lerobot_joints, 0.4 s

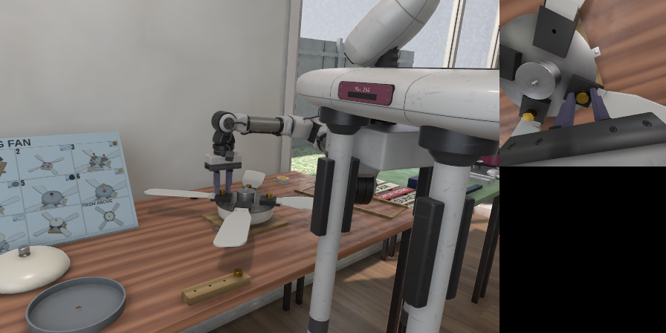R joints 24 102 -78 117 -73 95 89, 573 248 105, -1 0 -100, -11 99 0, 28. Torso joints 505. Base. Camera -510 637 490, 88 -39 -25, -40 -92 4
{"j1.pos": 24.3, "j2.pos": 102.2, "j3.pos": -77.9, "j4.pos": 117.4, "j5.pos": -73.2, "j6.pos": 94.6, "j7.pos": 89.0, "grip.pos": 26, "t1.pos": 505.2, "forward.pos": 0.0, "left.pos": 0.0, "turn_left.pos": 0.0}

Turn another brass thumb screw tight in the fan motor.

{"j1.pos": 23.3, "j2.pos": 99.4, "j3.pos": -76.3, "j4.pos": 117.2, "j5.pos": -74.9, "j6.pos": 97.8, "j7.pos": 33.4, "grip.pos": 26, "t1.pos": 504.4, "forward.pos": -0.1, "left.pos": 0.0, "turn_left.pos": 0.0}
